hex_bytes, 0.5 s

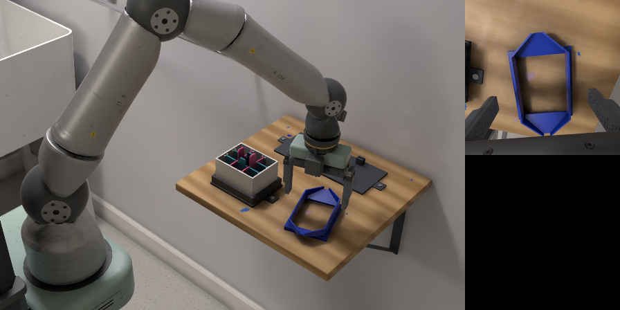R 168 835 1049, 0 100 0, 91 0 -41, 110. Base. Camera 899, 0 57 82, 100 0 0

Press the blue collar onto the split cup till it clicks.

7F48059F1800800800182800800800
